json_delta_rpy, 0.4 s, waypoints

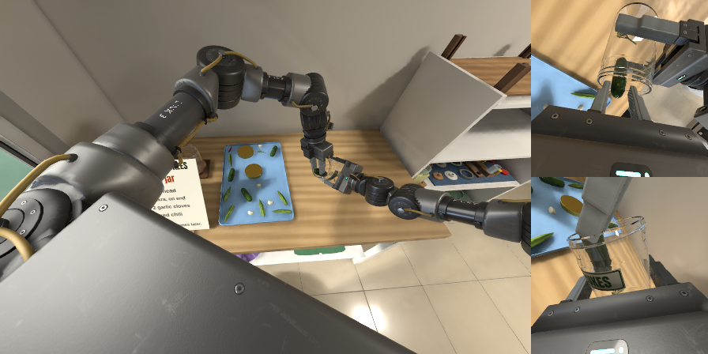R 635 1 161, 48 77 -42, 71 -5 71, 83. L 586 38 201, -5 -32 -95, -51 -81 30, 32. Base. Head 26 53. Camera 117 32 719, 54 26 -80, 43 -90 0

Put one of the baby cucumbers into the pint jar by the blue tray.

{"right": {"position": {"x": -0.4, "y": -0.1, "z": 0.8}, "rotation": {"roll": 0.0, "pitch": -0.1, "yaw": 0.0}, "grip": 0.64}, "left": {"position": {"x": 1.2, "y": -0.8, "z": -0.3}, "rotation": {"roll": -0.2, "pitch": 0.1, "yaw": 0.0}, "grip": 0.36}, "head": {"pan": -0.1, "tilt": 0.0}}
